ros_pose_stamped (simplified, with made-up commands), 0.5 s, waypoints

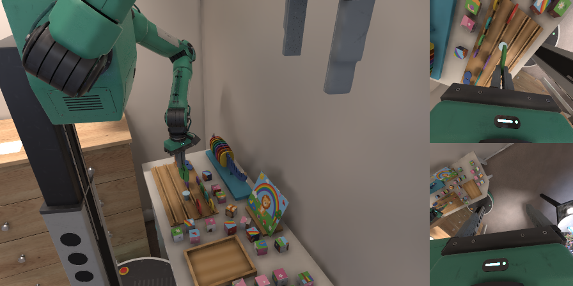R 420 -551 800, 0 0 -100, 0 -100 0, 110. L 253 180 179, 0 0 -100, -82 -58 0, 5. Base. Camera 292 -847 889, 8 85 -52, 99 -11 -2
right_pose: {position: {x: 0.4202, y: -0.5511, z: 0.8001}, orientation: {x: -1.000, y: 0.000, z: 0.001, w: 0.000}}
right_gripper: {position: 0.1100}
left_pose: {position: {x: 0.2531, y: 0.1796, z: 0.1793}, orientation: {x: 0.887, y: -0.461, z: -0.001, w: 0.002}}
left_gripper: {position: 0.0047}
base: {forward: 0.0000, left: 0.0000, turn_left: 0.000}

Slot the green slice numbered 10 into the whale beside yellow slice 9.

right_pose: {position: {x: 0.4202, y: -0.5506, z: 0.7999}, orientation: {x: -1.000, y: 0.000, z: 0.001, w: 0.000}}
left_pose: {position: {x: 0.3333, y: 0.2343, z: 0.2351}, orientation: {x: 0.976, y: -0.217, z: 0.000, w: 0.001}}
left_gripper: {position: 0.0000}
base: {forward: 0.0001, left: -0.0001, turn_left: -0.001}
